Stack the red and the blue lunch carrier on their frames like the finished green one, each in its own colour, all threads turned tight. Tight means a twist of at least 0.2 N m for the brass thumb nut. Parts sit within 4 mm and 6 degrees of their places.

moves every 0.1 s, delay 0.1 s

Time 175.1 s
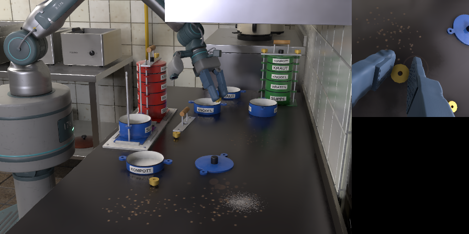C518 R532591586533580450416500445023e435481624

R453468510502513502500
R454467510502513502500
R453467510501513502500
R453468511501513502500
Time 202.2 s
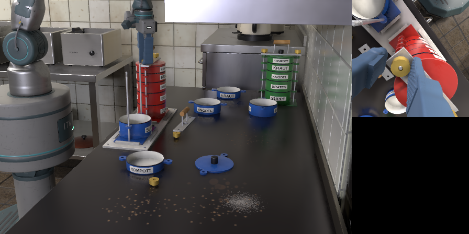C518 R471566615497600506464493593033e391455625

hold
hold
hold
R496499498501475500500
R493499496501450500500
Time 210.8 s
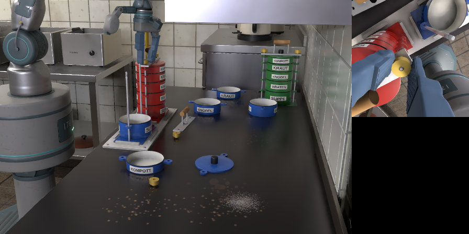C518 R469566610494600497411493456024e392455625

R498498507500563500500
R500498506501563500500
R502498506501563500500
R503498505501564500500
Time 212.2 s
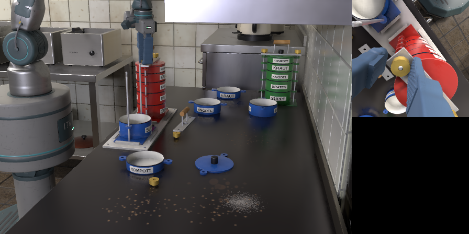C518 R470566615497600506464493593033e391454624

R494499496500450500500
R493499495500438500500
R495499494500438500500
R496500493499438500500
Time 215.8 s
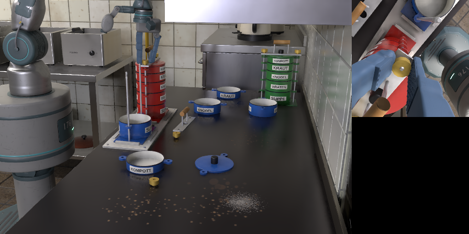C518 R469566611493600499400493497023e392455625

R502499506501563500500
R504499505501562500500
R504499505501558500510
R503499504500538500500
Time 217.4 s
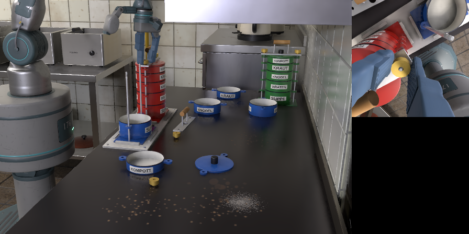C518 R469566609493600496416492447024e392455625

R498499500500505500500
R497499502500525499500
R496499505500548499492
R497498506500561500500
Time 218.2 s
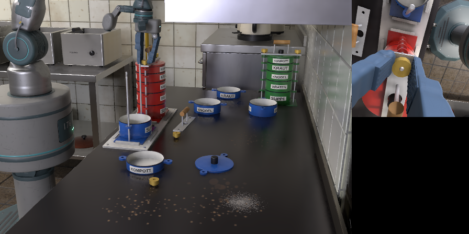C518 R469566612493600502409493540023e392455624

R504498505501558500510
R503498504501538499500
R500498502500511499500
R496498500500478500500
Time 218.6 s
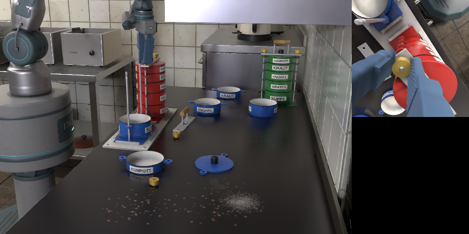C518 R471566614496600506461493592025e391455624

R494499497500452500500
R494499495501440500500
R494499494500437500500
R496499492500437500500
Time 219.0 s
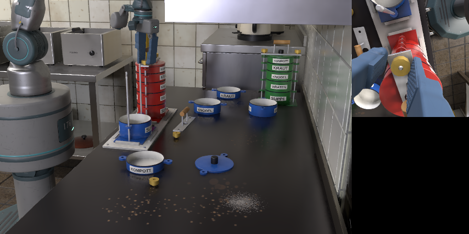C518 R469566614494600504420493560033e391455624

R498499492500437500500
R500499492499438500500
R502499494499442500485
R502499497499463500500
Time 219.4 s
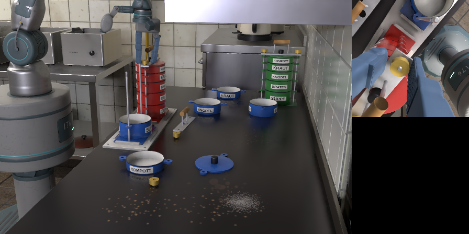C518 R468566610493600498403493475033e392455625

R501499499500485500500
hold
R498499500500505500500
R497499502500525500500
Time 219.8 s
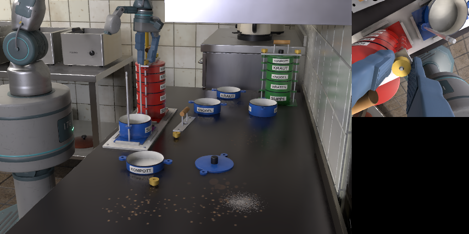C518 R469566610493600496417492444024e392455625

R497499504500548500490
R497499506500561500500
R498499506500564500500
R500499506500563500500
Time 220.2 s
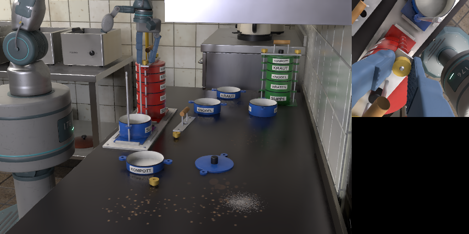C518 R469566611492600499400492496023e392455625

R502499506500563500500
R503499505500563500500
R504499504501560500510
R502499503501538499500
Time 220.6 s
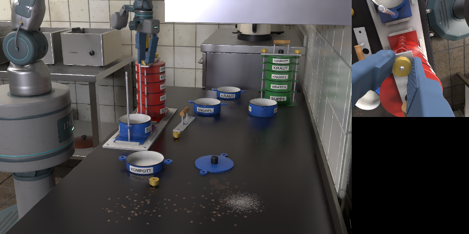C518 R470566614494600504434493575023e392455624

R500499503500516499500
hold
hold
hold
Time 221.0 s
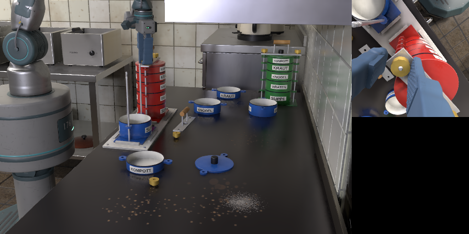C518 R470566615497600506464494593033e391455625

hold
hold
R496498498500475500500
R494498496500450500500
R494499495500438500500
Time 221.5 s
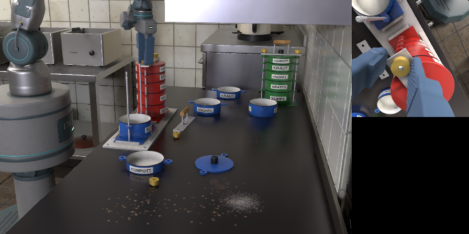C518 R470566614496600505444493583033e391455625

R495499494500438500500
R496499493500437501500
R498499492500437500500
R500499492500438500500
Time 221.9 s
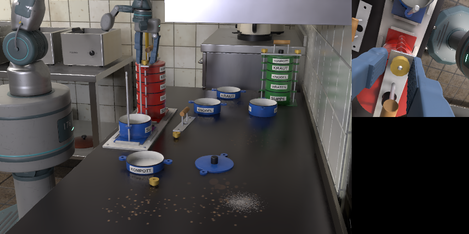C518 R468566612492600501401492508033e391455625

R502499493499442500467
R502499496499462500500
R501499500500489500500
R499498503500521500500
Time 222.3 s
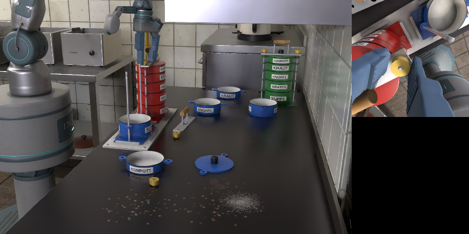C518 R469566609493600496417492445025e392455625

R498498504500545500500
R498498506499556500500
R499498506500559500500
R500498507500559500500
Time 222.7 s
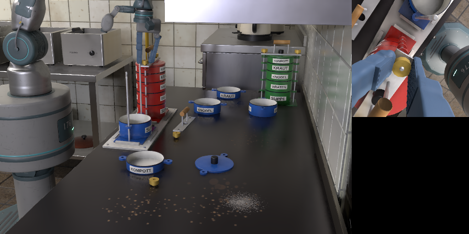C518 R469566611492600499400492503023e392455625

R502498506500559500500
R503498506500558500500
R504498505500554499500
R503498503500536499500
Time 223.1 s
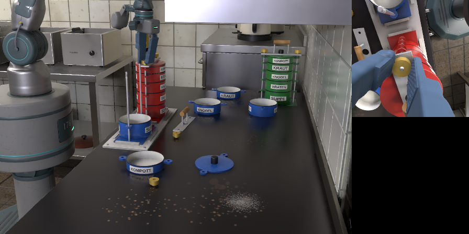C518 R470566614494600505434493575023e392455624

hold
hold
hold
R500498501500500499510
R499498502500496499500
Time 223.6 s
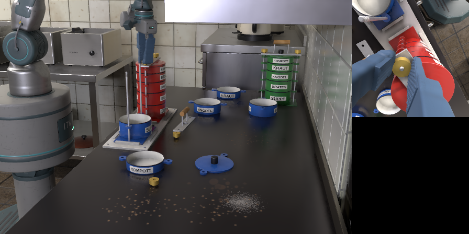C518 R470566614495600506452493588023e392455624

R497498500500477500500
R495499497500456500500
R495499494500444500500
R495499493500442500500
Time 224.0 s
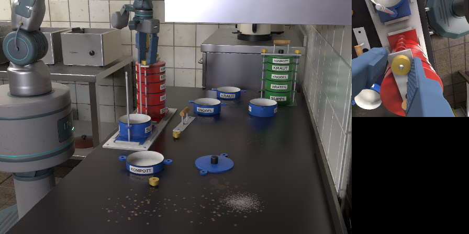C518 R469566614494600504422493562033e392455624

R497499492500441500500
R498499492500442500500
R500499493500442500500
R502499493500446500467
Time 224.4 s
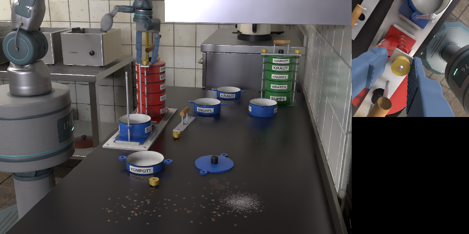C518 R469566611492600499402492483033e392455625

R502499496499465500500
R501499499499486500500
hold
hold
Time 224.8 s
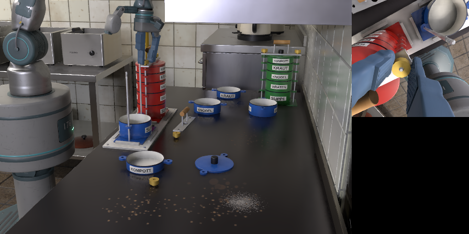C518 R470566609493600495417492444023e392455625

hold
R498499501500504499500
R497499503500525499500
R497499505500548500500
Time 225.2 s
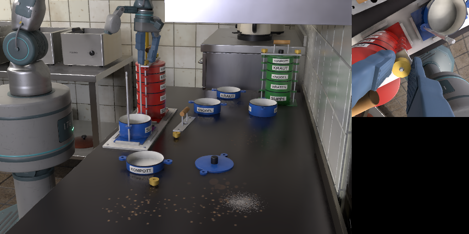C518 R470566609493600495415492449023e392455625

R498499507501561500500
R499499507501563500500
R501499507500563500500
R503498507500563500500
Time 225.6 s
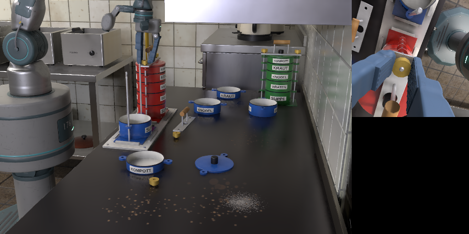C518 R469566612492600501402492518023e392455624

R505498506500563500500
R506498505500559499500
R504499503500539499500
hold
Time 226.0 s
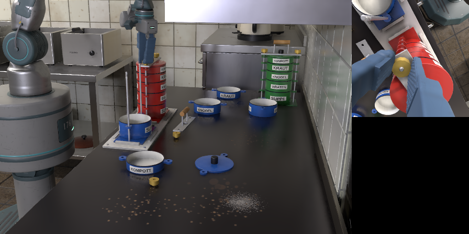C518 R471566614496600505457493590024e392455624

hold
hold
R500499500500508499500
R501499500500513500500
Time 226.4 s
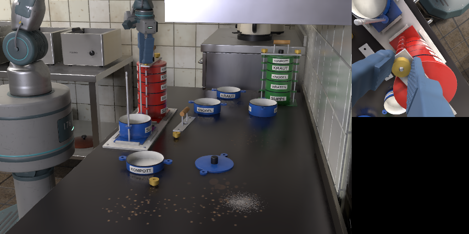C518 R471566614496600506462493592024e392455624

R500499500500510500500
hold
hold
R499499500500502500510
R499499501500502500509
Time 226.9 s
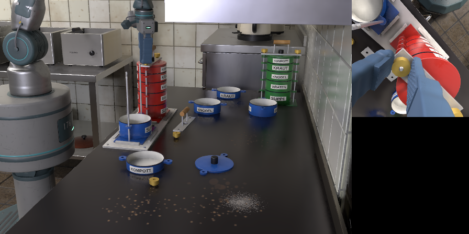C518 R471566615497600506472493596024e392455624

hold
hold
hold
hold
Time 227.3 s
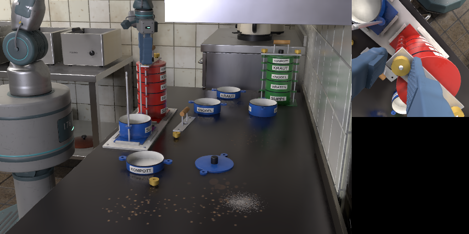C518 R471566615497600506474493596033e392455624

hold
R499490500
R498482500500498499500
R494475499500493500500
R490475498500486500500
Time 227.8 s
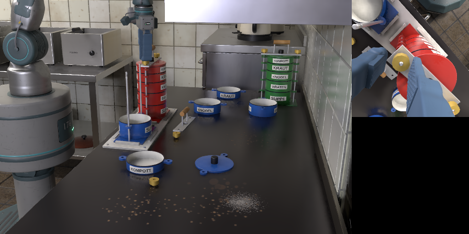C518 R471562615498600507472493596033e390454625

R488478500499477500500
R487481505499471500500
R491483511500468500500
R496485515500468500500
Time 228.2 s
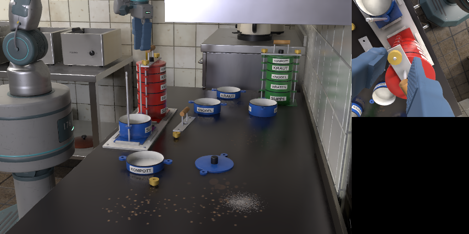C518 R466553616496600505442494581033e383453626

R501489519500468500500
R504491522500467500500
R505494523500467500500
R506496523500467500500
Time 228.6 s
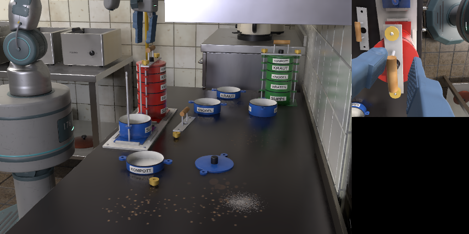C518 R468549624494600502411494546033e382452628

R507498524500468500500
R507500524500468501500
R508501524501468501500
R509502523501467500500
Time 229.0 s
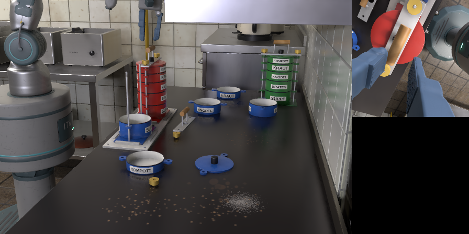C518 R471549633492600499400492501033e386453630

R509505521501468500500
R510507518500469500500
R510514511500473500500
R510518504500478499500
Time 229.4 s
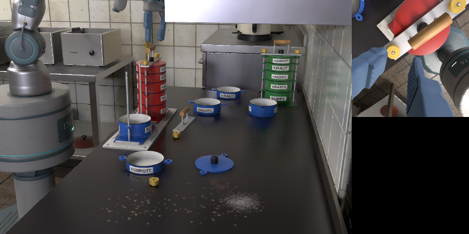C518 R475551641492600496410491457033e391454633

R506520500500487499500
R502517499500494499500
R499510499
hold
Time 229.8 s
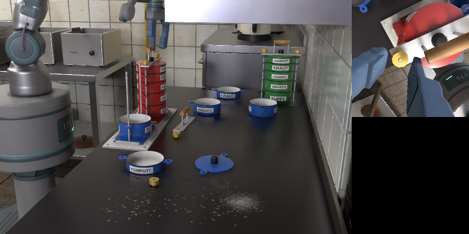C518 R478559642494600495419492442033e396456634

R499499499
hold
hold
R499502500
R499506500
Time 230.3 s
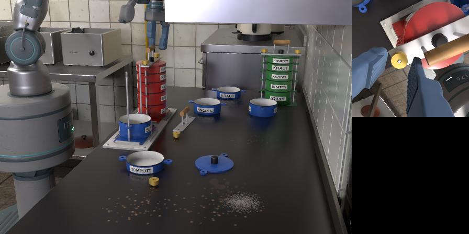C518 R478560642494600495419492442033e396456634

R499509500
R499510500
R499509500500496500500
R500507500500492500500
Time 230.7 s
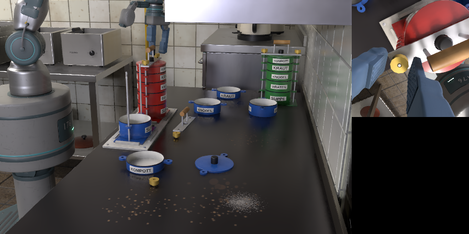C518 R478564642494600495419492442033e397457634

R501503500500490500500
R501501500500491500485
hold
R500499500501498500500
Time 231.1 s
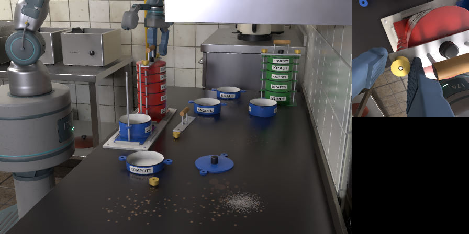C518 R478566642494600494427492432033e399457634

hold
hold
hold
R499499500500504499500
R498499502500525499490
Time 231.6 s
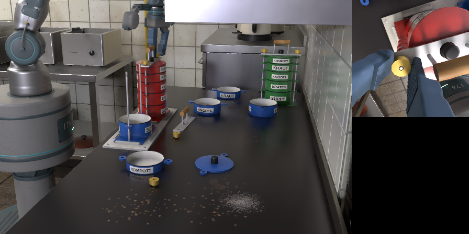C518 R478566642494600495428492431025e399457634

R497499504500547500500
R497499506500560500500
R499499507500563500500
R500499507500563500500
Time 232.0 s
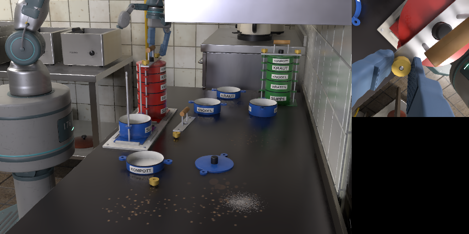C518 R478566644493600498403492479024e399457634

R502499506501563500500
R503499506501563499500
R504499505500558499510
R503499503500538500509
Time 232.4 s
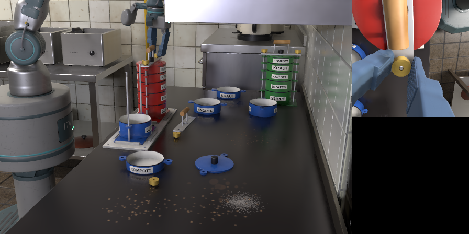C518 R478566646494600504423493563024e399457634

R500499502501511500500
R497499499501478499500
R494499497501452499500
R494499494500439500500
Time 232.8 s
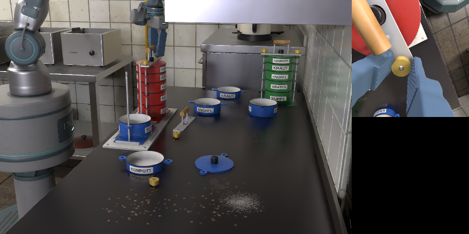C518 R479566647495600505438493578024e398457634

R495499493500437500500
R497499492500437500500
R499499492500437500500
R502499492500437500500
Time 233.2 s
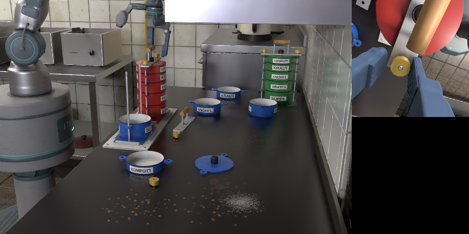C518 R477566644493600500400493502034e398457634

R504499493500442500484
R503498496499463500500
R500498499499485500500
hold
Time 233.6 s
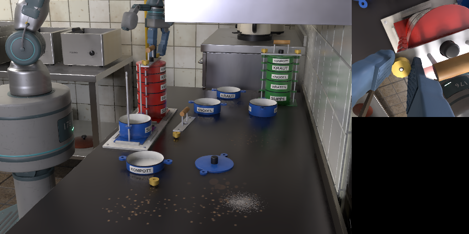C518 R479566642494600495426492433023e399457634

R499498500500504499492
R497498502500525499500
R496498504500548500500
R497498506500560500500
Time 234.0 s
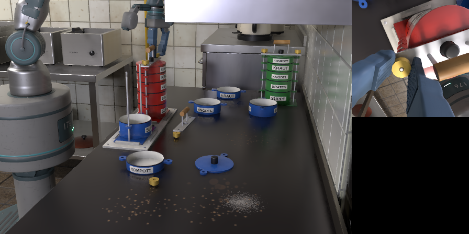C518 R478566642494600495420492441023e399457634

R498498507501562500500
R500498507501562500500
R501498507501563500500
R503498507500563500500
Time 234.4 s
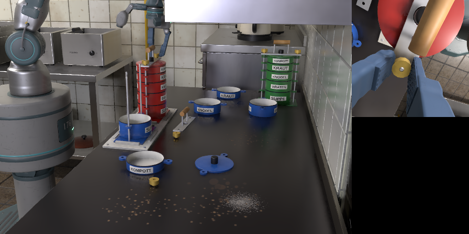C518 R478566645493600501403493523023e399457634

R504498506500558500510
R503498504501537500500
R500498503501511499500
R497498500500478499500
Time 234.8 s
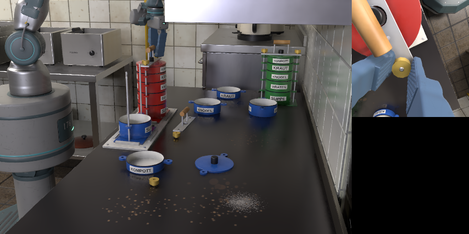C518 R479566647495600505446493584024e399457634

R494499496500452500500
R494499493500439500500
R495499491500437500500
R497499491500437500500
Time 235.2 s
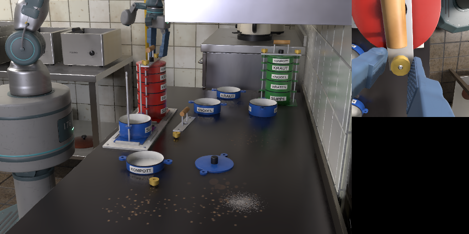C518 R478566646493600503411493545033e398457634

R499499492500438500500
R502499493500438500500
R503499494500442500485
R503499496499462500500
